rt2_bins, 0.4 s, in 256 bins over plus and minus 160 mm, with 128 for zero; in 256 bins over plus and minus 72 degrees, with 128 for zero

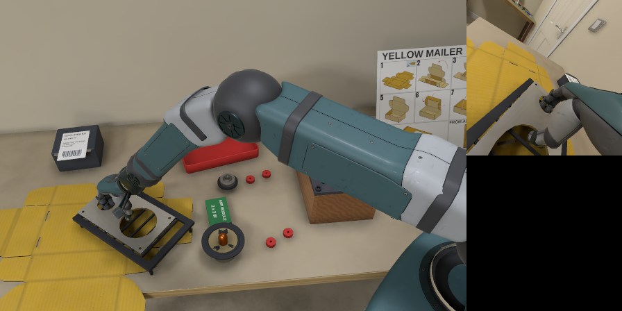R 764 115 51, 6 2 -100, 99 13 6, 50, tips 15 14 124, 24 79 126, 6 79 125. Base. Camera 110 386 839, 49 -53 -69, -75 -66 -3

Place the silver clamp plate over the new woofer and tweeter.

0 128 128 128 128 128 128 167 128 139 127 128 121 127 128 122 127 128 128 128
